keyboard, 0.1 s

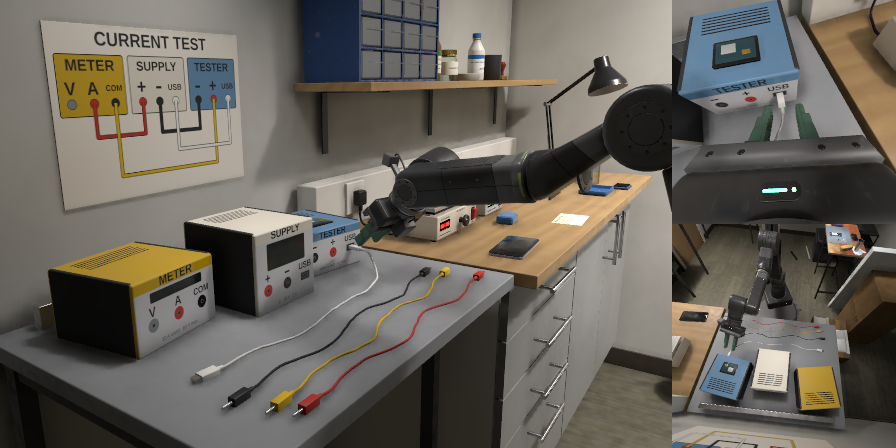R 61 300 1114, -48 66 57, 77 0 64, 33. Camera 369, 0 24 97, 100 2 0

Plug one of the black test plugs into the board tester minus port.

> d7 r4 s5 e4
